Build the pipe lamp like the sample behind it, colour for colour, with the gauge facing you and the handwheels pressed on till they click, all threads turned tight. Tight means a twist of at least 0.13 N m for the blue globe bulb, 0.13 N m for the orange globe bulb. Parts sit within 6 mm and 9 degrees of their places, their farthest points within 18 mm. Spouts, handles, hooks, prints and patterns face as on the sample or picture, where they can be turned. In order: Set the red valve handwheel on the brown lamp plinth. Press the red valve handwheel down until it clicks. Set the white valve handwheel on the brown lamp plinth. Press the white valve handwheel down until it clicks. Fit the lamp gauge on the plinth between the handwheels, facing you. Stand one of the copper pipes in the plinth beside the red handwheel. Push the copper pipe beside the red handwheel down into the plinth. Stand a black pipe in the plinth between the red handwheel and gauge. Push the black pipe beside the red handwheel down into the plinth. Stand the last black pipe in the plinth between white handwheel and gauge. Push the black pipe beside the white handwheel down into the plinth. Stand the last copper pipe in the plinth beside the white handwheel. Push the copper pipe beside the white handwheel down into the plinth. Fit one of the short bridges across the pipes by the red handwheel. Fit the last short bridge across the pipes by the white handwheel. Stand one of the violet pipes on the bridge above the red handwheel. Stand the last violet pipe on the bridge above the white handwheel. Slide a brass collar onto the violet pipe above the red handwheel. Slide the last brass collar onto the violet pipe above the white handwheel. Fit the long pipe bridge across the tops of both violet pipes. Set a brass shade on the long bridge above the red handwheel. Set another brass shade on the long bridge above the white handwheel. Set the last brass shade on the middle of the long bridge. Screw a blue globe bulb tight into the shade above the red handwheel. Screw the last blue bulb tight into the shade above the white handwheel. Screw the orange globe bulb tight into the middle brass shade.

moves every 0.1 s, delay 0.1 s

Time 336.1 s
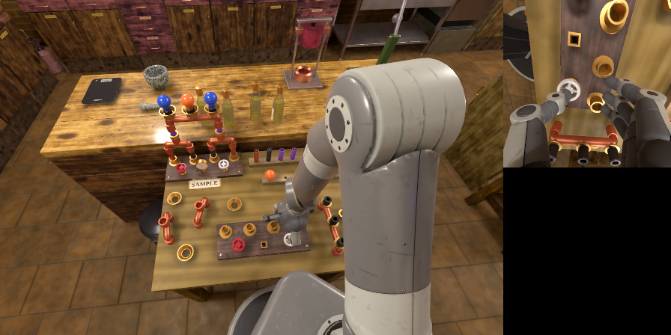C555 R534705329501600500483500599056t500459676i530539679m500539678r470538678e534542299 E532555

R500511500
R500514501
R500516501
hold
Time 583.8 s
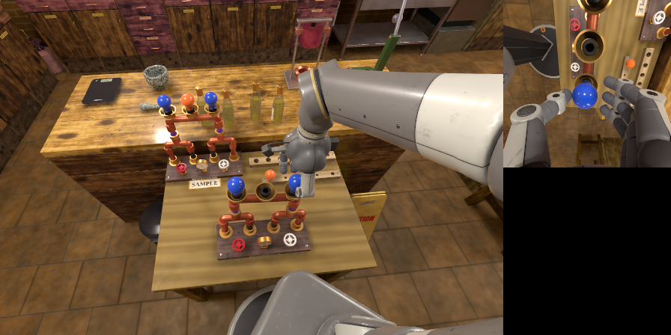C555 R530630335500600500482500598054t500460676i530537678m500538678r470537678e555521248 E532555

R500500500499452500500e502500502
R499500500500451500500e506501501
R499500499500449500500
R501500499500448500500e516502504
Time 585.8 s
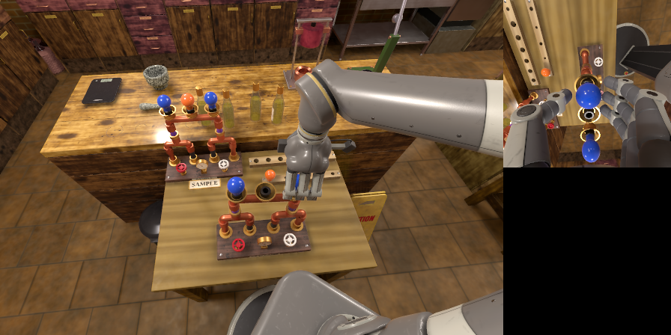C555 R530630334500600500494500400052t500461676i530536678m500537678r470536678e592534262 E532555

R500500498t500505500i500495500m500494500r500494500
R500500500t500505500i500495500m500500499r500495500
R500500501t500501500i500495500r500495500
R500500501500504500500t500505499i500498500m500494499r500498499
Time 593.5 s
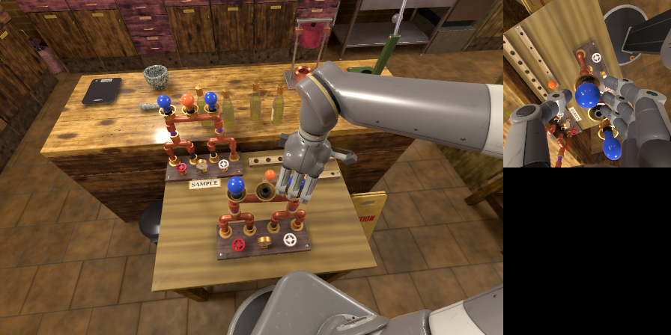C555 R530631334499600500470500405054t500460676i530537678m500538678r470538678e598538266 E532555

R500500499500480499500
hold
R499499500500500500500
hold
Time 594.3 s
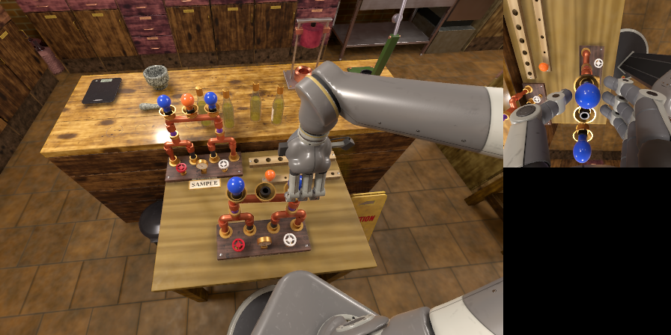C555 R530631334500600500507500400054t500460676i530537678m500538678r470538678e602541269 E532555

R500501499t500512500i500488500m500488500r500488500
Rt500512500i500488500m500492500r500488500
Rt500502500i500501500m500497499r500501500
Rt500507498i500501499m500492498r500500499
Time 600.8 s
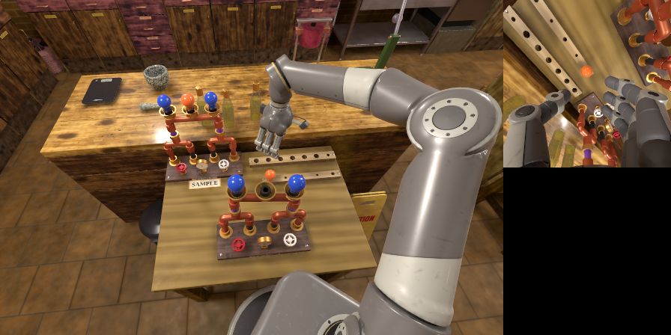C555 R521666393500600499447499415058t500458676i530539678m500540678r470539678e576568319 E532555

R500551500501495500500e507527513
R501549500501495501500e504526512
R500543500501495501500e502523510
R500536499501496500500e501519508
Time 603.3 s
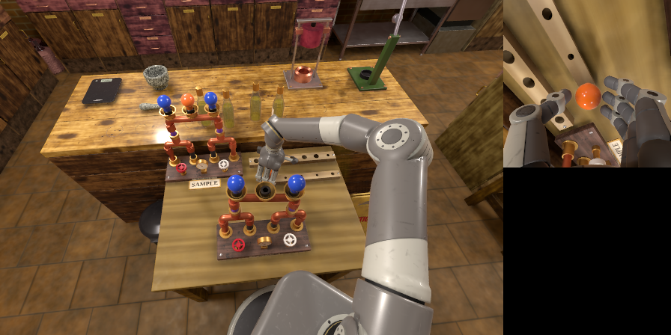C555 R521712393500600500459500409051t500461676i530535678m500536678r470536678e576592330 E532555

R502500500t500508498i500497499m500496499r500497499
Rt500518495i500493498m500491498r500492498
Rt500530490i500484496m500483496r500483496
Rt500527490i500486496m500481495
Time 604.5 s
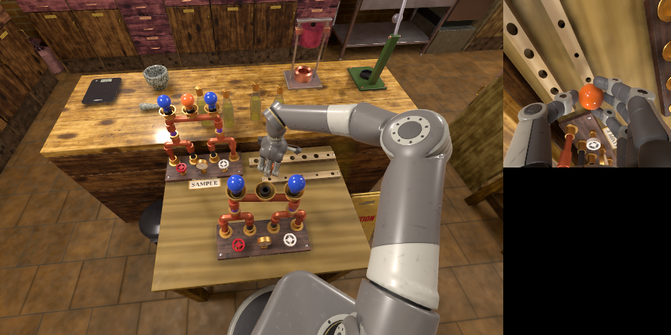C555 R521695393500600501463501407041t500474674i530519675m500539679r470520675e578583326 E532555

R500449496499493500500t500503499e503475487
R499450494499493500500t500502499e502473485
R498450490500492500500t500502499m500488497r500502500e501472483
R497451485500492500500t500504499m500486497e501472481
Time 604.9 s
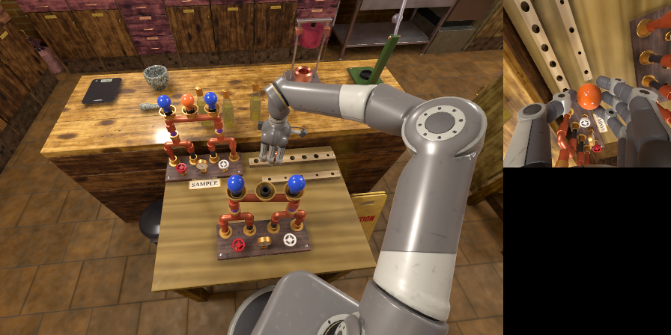C555 R521672391500600500474500403042t500470675i530524677m500536679r470524677e580571320 E532555

R496453481499492500500t500509498i500499500m500486497r500499500e501473480
R495456477499492500500t500513497i500497499m500485497r500497499e502473478
R495458472499492500500t500514496i500496499m500485497r500496499e503473476
R494461467499492500500m500484496e503474474
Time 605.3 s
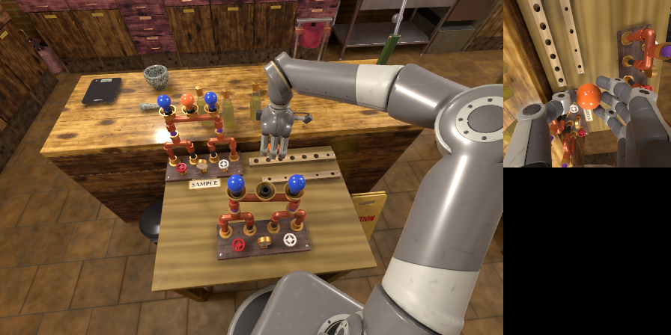C555 R519649380500600501488500401041t500471676i530522676m500535679r470523677e581555307 E532555

R493465464499492500500t500510497i500499500m500485497r500499500e503475472
R492468462500492500500t500507498i500501500m500487497r500501500e503476471
R492469460499492500500t500505499i500503501r500503501
R492470458499493500500t500504499m500488498
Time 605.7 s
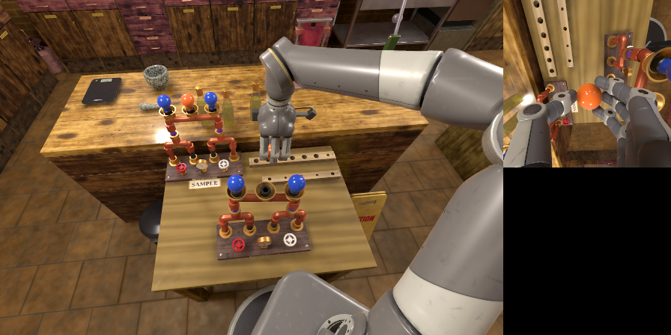C555 R515634363500600501501501400042t500470676i530522676m500536679r470523677e583544293 E532555

R492471458499494500500t500504499i500503501m500489498r500503501
R492473458499493500500
R492477458499493500500e505488472
R492487461499492500500t500506499m500487497
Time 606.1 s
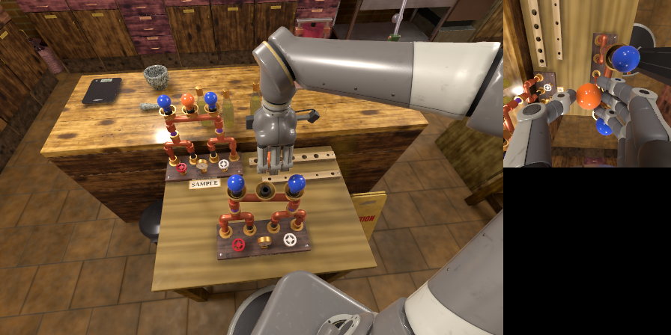C555 R512623347500600501510501401042t500469676i530524677m500535679r470525677e583536281 E532555

R494497468499490500500t500507499i500499500r500499500
R496504481499492500500t500507498
R498508492499495500500m500488497
R500506499t500506498m500490498
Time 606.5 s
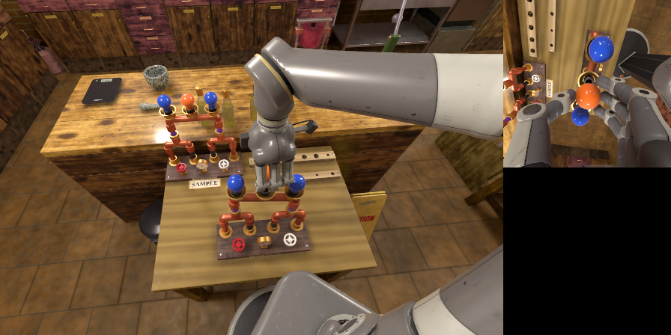C555 R509623335500600501523501403042t500469676i530524677m500534679r470524677e586535275 E532555

R500502500i500501500r500501500
Rt500505499
hold
R500501500t500507499m500488498
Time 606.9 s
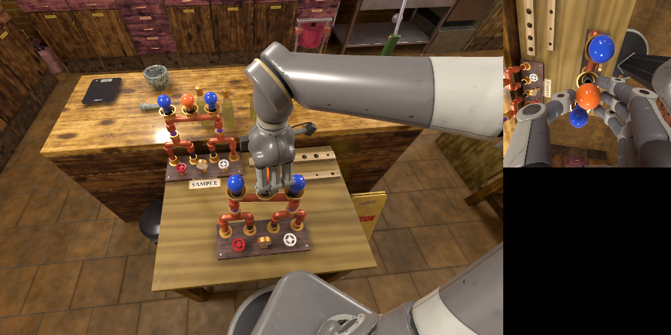C555 R509623335500600500524500403042t500469676i530524677m500534679r470525677e586535275 E532555

R500504500t500508498i500499500m500488497r500499500
R500506500
R500507500t500507498m500490498
R500508500t500506499i500501500r500501500
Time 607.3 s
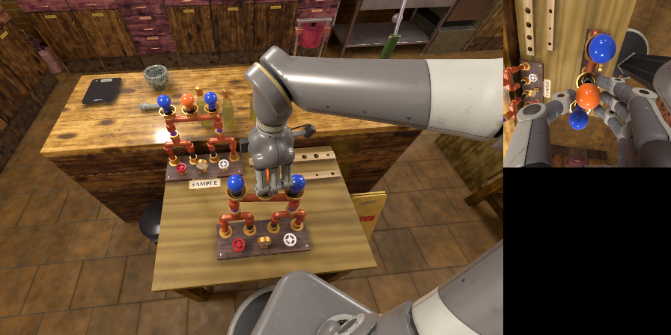C555 R509625335500600500524500403042t500469676i530524677m500534679r470524677e586535276 E532555

R500508500t500505499
R500507500m500491498
R500506500t500505499i500501500r500501500
R500505500
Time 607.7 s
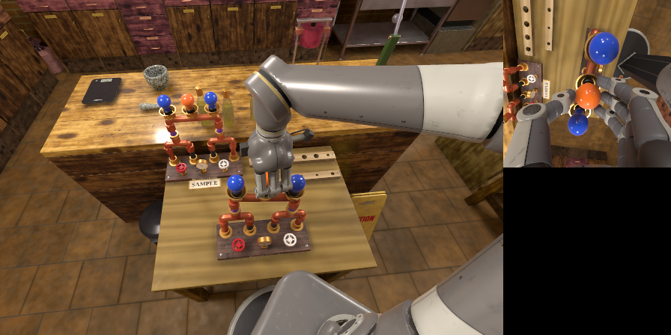C555 R509629335500600500523500403042t500469676i530525677m500534679r470525678e586536277 E532555

hold
R500503500499500500500t500506499i500499500m500489498r500499500
Rt500507498m500488497
hold
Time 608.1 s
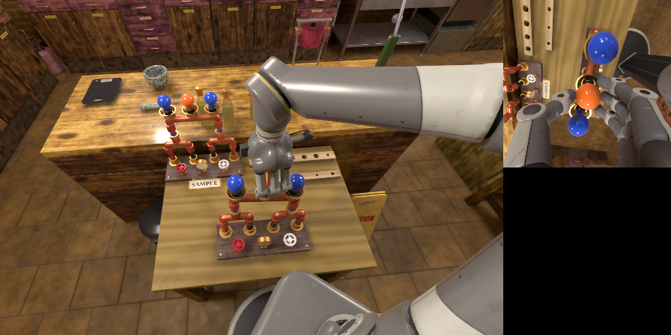C555 R509629335500600500524500403042t500469676i530525677m500534679r470525678e586536278 E532555

Rm500490498
R501503499500504500500m500489498
R501503500500523500500t500508498m500487497r500499499
R501503500500543500500t500509498i500499499
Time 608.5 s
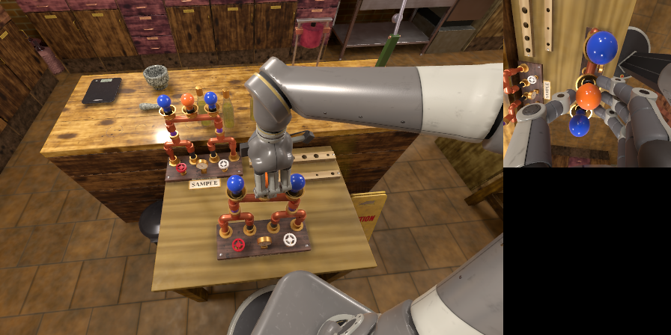C555 R509629335500600500516500401042t500469676i530524677m500534679r470525677e586536277 E532555

R501503500500552500500
R501502499499554500500t500510498i500498500r500499500
R501502499499555500500t500511497m500486497
R501503499500555500500i500498500r500498500
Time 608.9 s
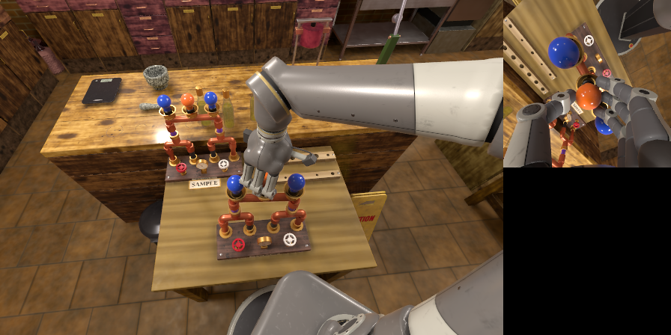C555 R510629335500600500442500419041t500469676i530523677m500534679r470524677e578530271 E532555

R501503499500554500500m500487497r500499500e468485477
R501502499500554500500t500509498i500500499
R500502499500554500500t500508498i500501500m500487497r500501500
R500502499500554500500
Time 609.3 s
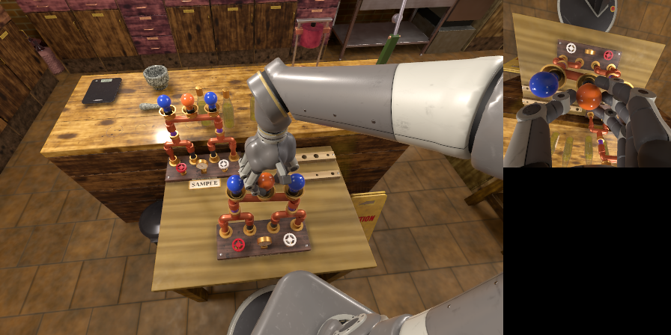C555 R510629335500600500401500489041t500470676i530522676m500535679r470522677e564524261 E532555

R500502498500554500500m500486497
R500502499500554501500t500509498
R500502499500552501500
R500502499500550500500m500485497r500499500
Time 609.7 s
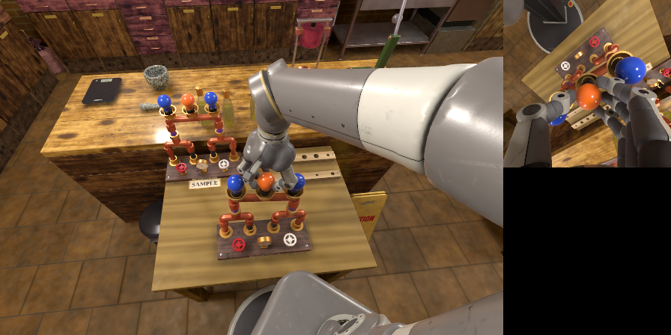C555 R510630334500600500424500565041t500470676i530522677m500535679r470523677e550521253 E532555

R499502499500550500500
R499502500500549500500
R499502500500548500500
R500502500500548500500
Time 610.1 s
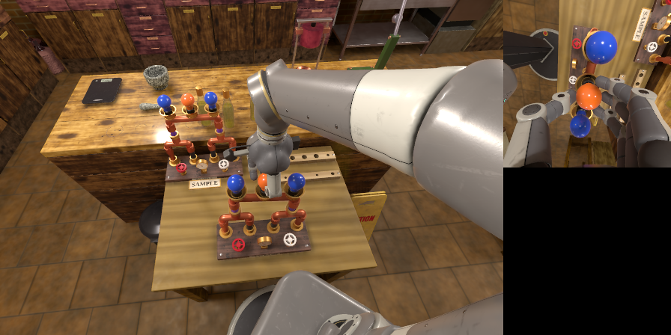C555 R510630334500600500499500600041t500470676i530522677m500535679r470522677e547521252 E532555

R500502500500548500500m500486497r500501500
R500502500500547500500
R500502500500547500500
R500502501500547500500
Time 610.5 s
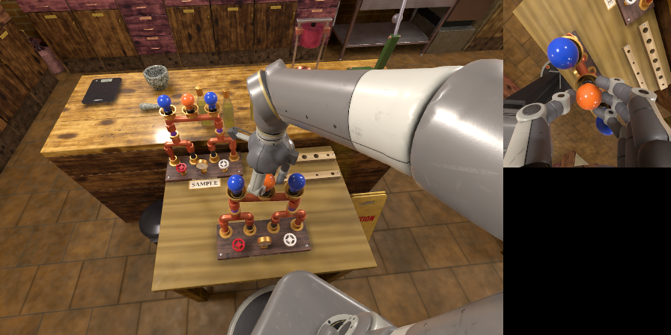C555 R509630334500600500565500576041t500470676i530522677m500535679r470523677e547521252 E532555

R500502501500547500500
R500502501500547500500
R500502501500547500500
R500502501500547500500
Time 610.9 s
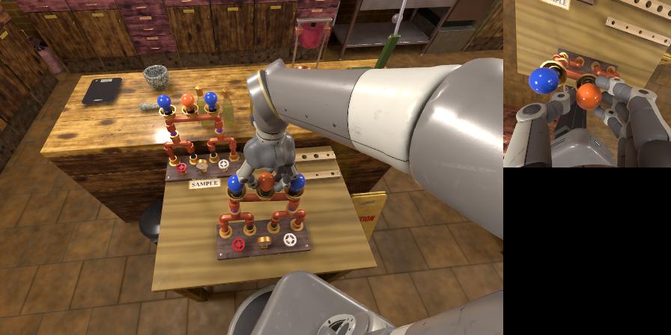C555 R509630335500600500599500514041t500470676i530522677m500535679r470523677e547521252 E532555

R500501501500548500500
R500501500500547500500
R501502500500547500500
R501502501499547500500
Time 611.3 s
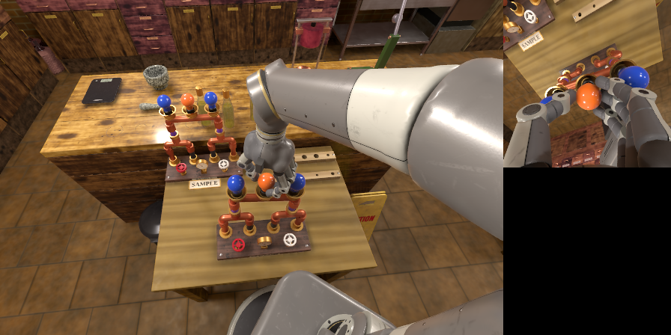C555 R509630335499600500588501453041t500470676i530522677m500535679r470523677e547521252 E532555

R501501501499548500500
R501501501500549500500
R501501500500536499500
R500501499500515499500
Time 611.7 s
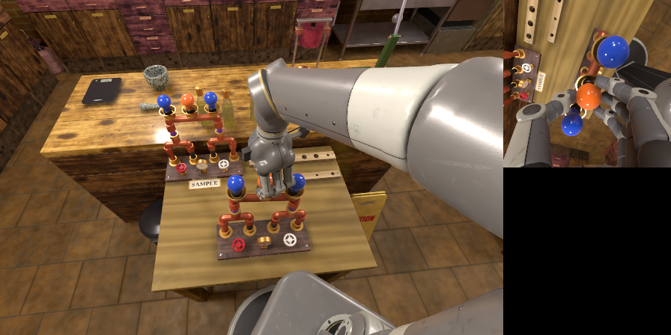C555 R509630335500600500532500405041t500470676i530522677m500535679r470523677e547521253 E532555

R500501500500504500500
R500501500
Rt500508498
Rt500504499m500493499
R501501499t500499500m500500501
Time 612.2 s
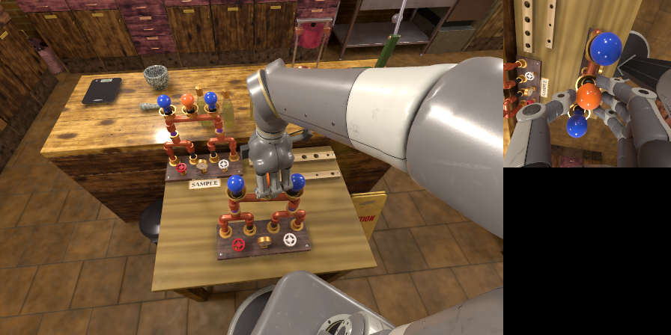C555 R509630335500600500528500404042t500470676i530522677m500535679r470523677e546521253 E532555

R501500499t500498500i500502500m500502500r500502500
R501500499t500497500i500503500m500503500r500503500
R501500499t500496500i500505500m500504499r500505500
R501499498t500492500i500512500m500506499r500511500
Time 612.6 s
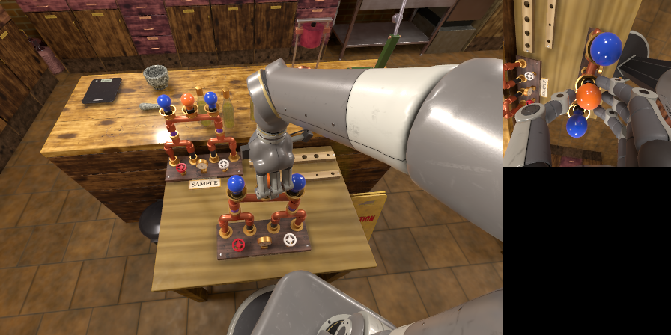C555 R510630335500600500529500404046t500467676i530524677m500537679r470525677e546521252 E532555

R500495499500488500500t500494500i500511501m500503499r500510501
R500491500500471500500i500509501m500499500r500508501
R501488500500461500500m500496500
R501489500500457500500
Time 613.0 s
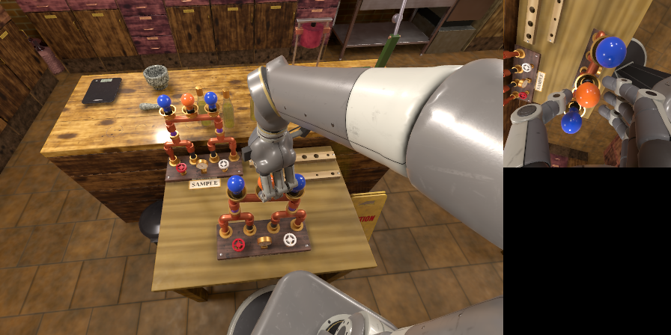C555 R510628335500600500548500412056t500461676i530535678m500541678r470535677e545521250 E532555

R500491500500456500500
R500494500500454500500
R500497500500453500500r500501500
R500499500500452500500
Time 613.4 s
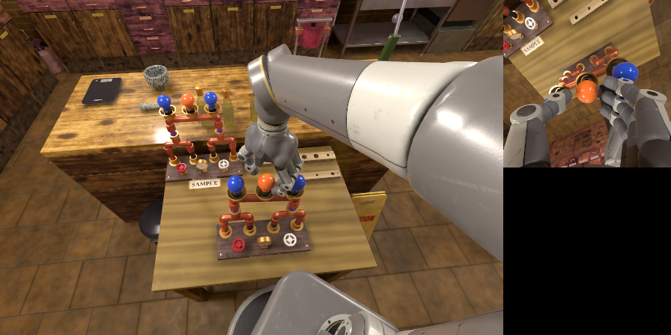C555 R510624335500600500593500463054t500461676i530537678m500538678r470537678e543521248 E532555

R500500501500452500500
R500501501500452500500
R500500500500452500500
R500500500500452500500
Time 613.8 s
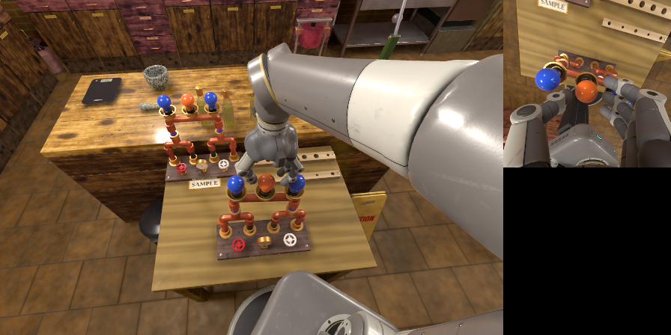C555 R510624335500600500593500536053t500461676i530537678m500538678r470537678e544521248 E532555

R500500500500452500500
R500500500500452500500
R500500500500452500500
R500500500500452500500
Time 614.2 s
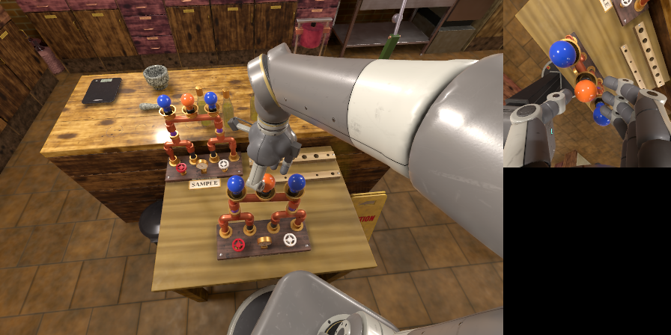C555 R510624335500600500535500594053t500461676i530537678m500538678r470537678e544521248 E532555

R500500500500452500500
R500500500500452500500
R500500499500452500500
R500499499500452500500
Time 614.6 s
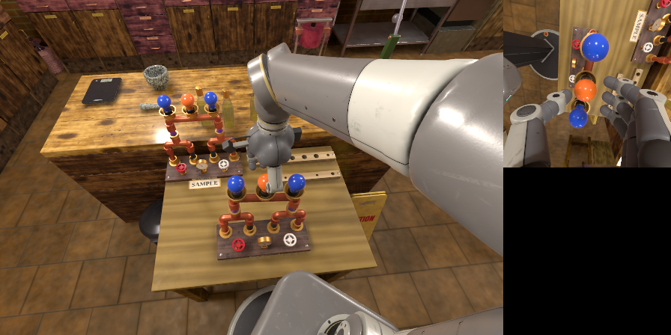C555 R510624335500600500462500593053t500461676i530537678m500538678r470537678e544521249 E532555

R500499500500452500500
R500500500500452500500
R500501500500452500500
R500500499500453500500
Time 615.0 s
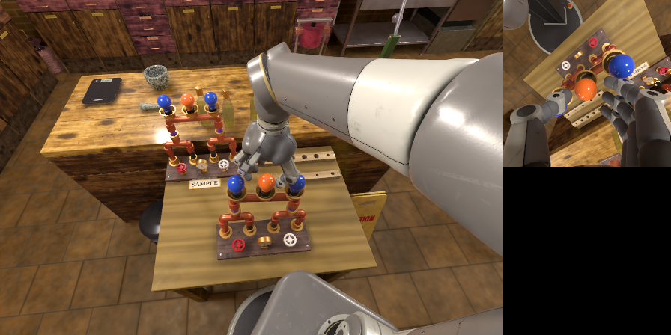C555 R509624335500600500414500550053t500461676i530537678m500538678r470537678e544521249 E532555

R500500499500454500500
R500500500500454500500
R500500500500454500500
R501500500500454500500
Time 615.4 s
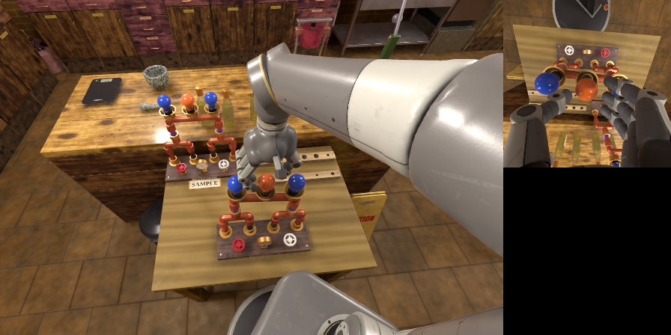C555 R509624335500600500402499480053t500461676i530537678m500538678r470537678e544521249 E532555

R501500499500454500500
R500501499500453500500
R500504500501452500500
R500507500500455500500
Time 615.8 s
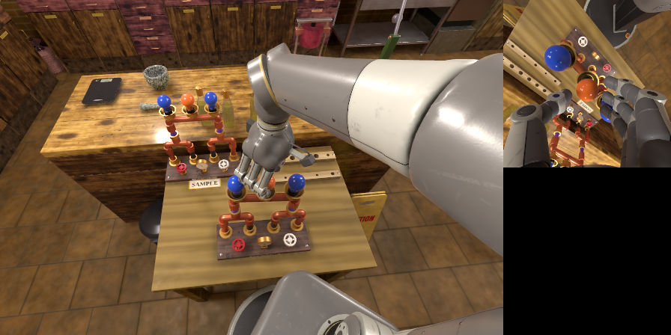C555 R509624335500600500448500415053t500461676i530537678m500538678r470537678e544521249 E532555

R500506499500471500500
R501504500500486500500
R501502500500493500500
R500502500500494500500
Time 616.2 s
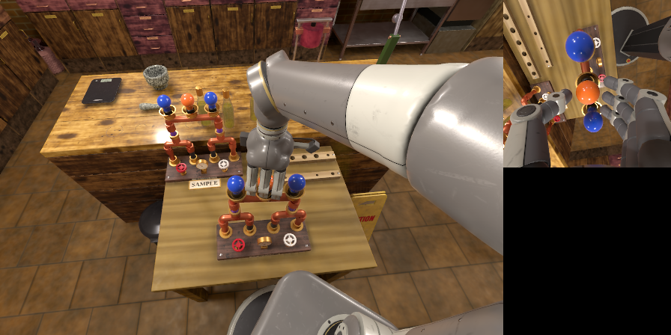C555 R510626334500600500483500401053t500461676i530537678m500538678r470537678e544521250 E532555

R500502500500494500500
R500503500500494500500e508500505
R500503499500494500500e515501508
R501502500500492500500e522501510
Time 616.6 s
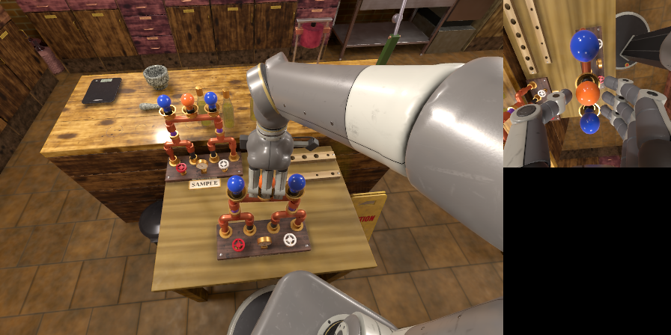C555 R509627334500600500491500400053t500461676i530537678m500538678r470537678e545521251 E532555

R500501500500490501500e527502511
R500500500501489501500e530502511
R500499500501489501500e529503511
R501500500501491501500e523503510
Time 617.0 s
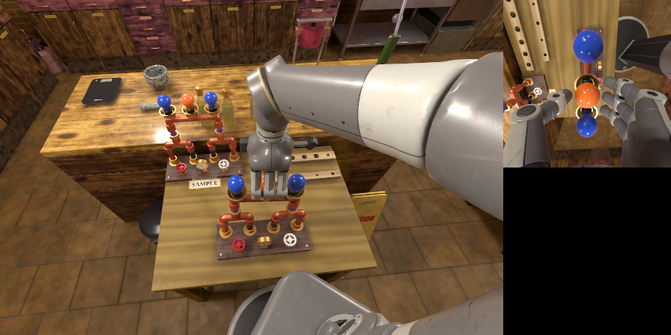C555 R510629334500600499501499400053t500461676i530537678m500538678r470537678e552521254 E532555

R500502500500493500500e518504510
R499502500500494500500e516504511
R499502500500494500500e516504511
R500502500500494500500e515505510
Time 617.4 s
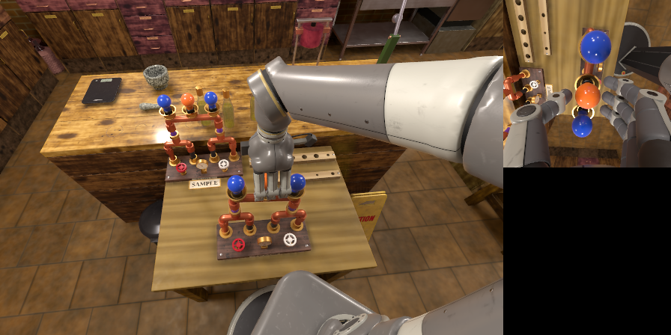C555 R510629334500600500513500401053t500461676i530537678m500538678r470537678e561523259 E532555

hold
R500500500500499500500
hold
hold
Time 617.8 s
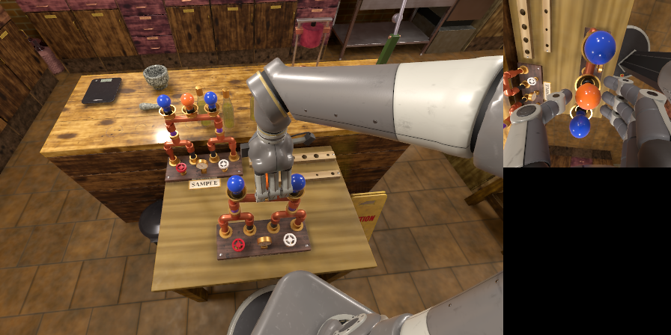C555 R510629334500600500519500402053t500461676i530537678m500538678r470537678e565524261 E532555

R501500499t500504500i500496500m500495500r500497500e505501503
R500499498t500505500i500491500r500490500e509502504
R499499499i500496500m500495500e508503505
Rt500505500i500496500m500495500r500496500e507503506
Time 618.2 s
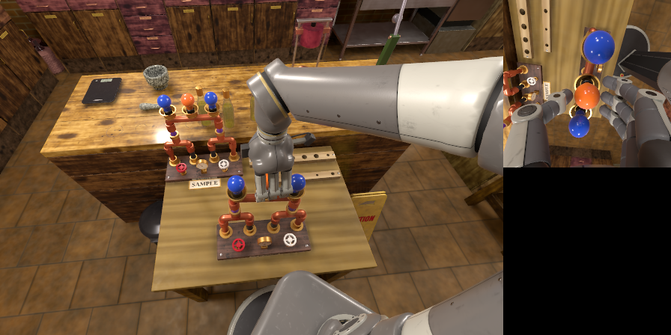C555 R510629334500600500519500402048t500463676i530533678m500534678r470534678e567525262 E532555

R499500501t500501500i500497500m500495500r500497500e508504507
R499500502500503500500t500510497i500495499m500494498r500496499e508504508
R500500501500519500500t500521493i500490497m500489496r500490497e500501502
R500501500500535500500t500530489i500486496m500484495r500486496
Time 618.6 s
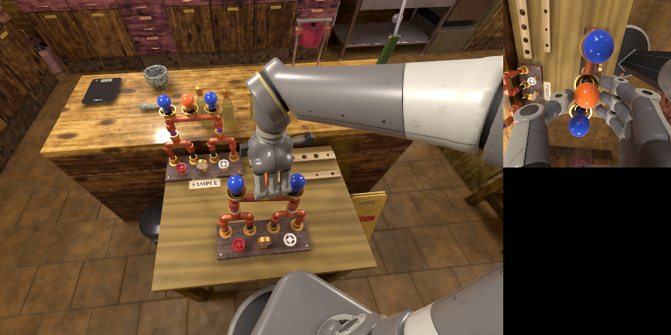C555 R509629334500600500517500401043t500466676i530528678m500532678r470528678e571526265 E532555

R501500500500544500500t500526490i500489497m500481495
R501499499500549500500t500523491i500491498m500473493r500492498
R500500500501552499500t500519494i500494499m500477496r500497500
R500500500501553499500t500515495i500497499m500480496r500501501
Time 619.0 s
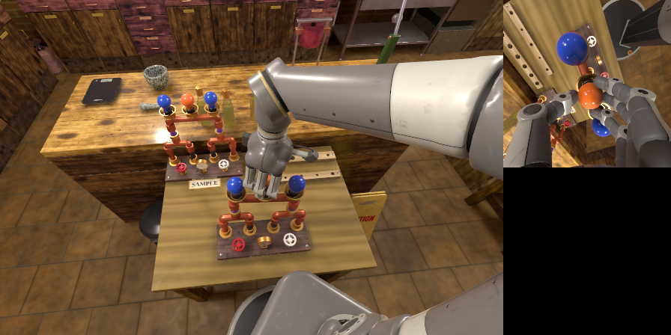C555 R510630334499600499454499411040t500474674i530519675m500537678r470515674e562523260 E532555

R499500499500553500500t500511497i500499500m500482497r500505502
R500500499500552500500t500509498i500501501m500484498r500506503
R500500500500550499500t500505499i500504501m500487498r500506502
R499501499500549499500t500503499i500505501m500488498r500505501
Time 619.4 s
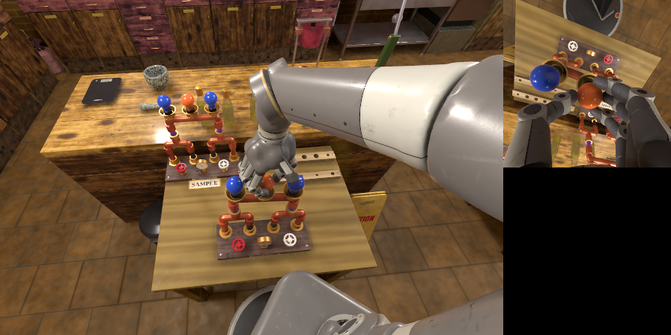C555 R510629334499600500402499482041t500471675i530519676m500536679r470518676e549521253 E532555

R500501499500549499500t500502500i500505502m500490499r500505501
R500501498500549499500t500502499
R500501498500548500500t500505499m500489498r500501501
R500501499500546500500t500507498i500499500r500499500
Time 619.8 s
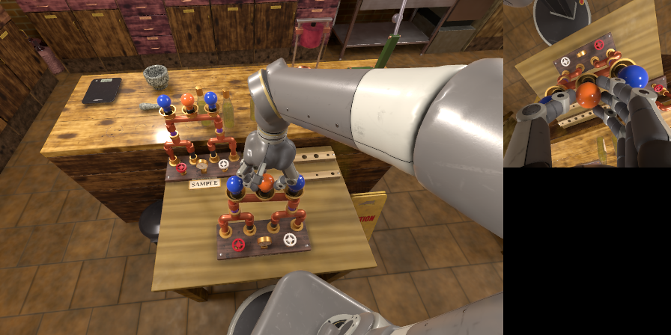C555 R510629334500600500412500547042t500468676i530524678m500534679r470523677e547521252 E532555

R500501499500545500500t500508498i500499499
R500501499500545500500
R499501499500546499500m500491498
R499501500500546500500
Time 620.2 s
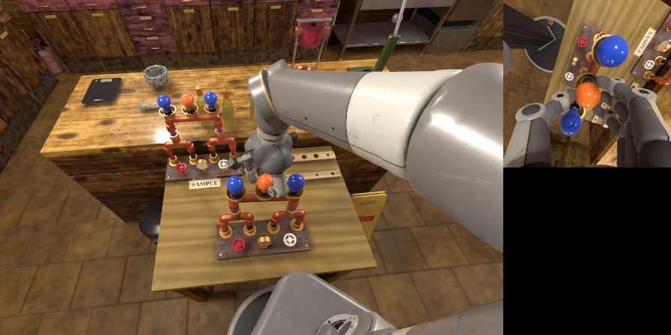C555 R510630334499600500464500593042t500468676i530523677m500533679r470523677e545521250 E532555

R499501501500546500500
R499501500499547500500t500508498m500489498
R499501500500546500500i500499500
R499501500500546500500t500508498
